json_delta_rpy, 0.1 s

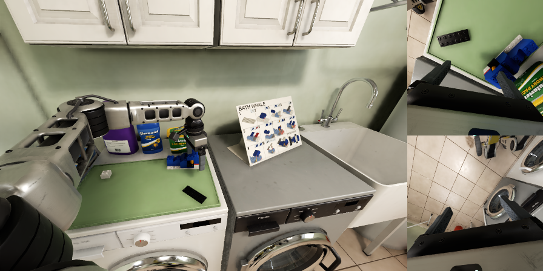R 279 -292 1088, 0 0 -100, 0 100 0, 110. L 481 362 964, 0 1 -100, 44 90 1, 106. Base. Head 36 29. Camera 114 54 1332, 71 52 -48, 59 -81 0

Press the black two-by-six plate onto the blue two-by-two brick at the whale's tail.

{"left": {"position": {"x": -11.0, "y": -7.5, "z": 0.0}, "rotation": {"roll": -0.2, "pitch": 0.3, "yaw": 4.1}}}
